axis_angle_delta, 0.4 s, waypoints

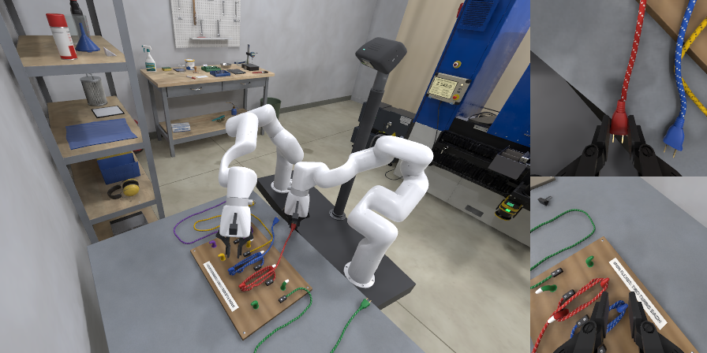R 559 167 159, 28 55 -78, 89 -46 0, 26. L 221 45 50, 11 16 -98, 78 -62 -2, 23. Camera 770 697 858, -41 -72 -56, -89 45 8

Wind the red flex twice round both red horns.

right position: 0.0 0.0 0.0; rotation: -0.14 -0.72 -0.68 0.1
left position: 3.1 -2.6 -2.0; rotation: -0.90 0.10 0.42 1.8; gripper: 0.0
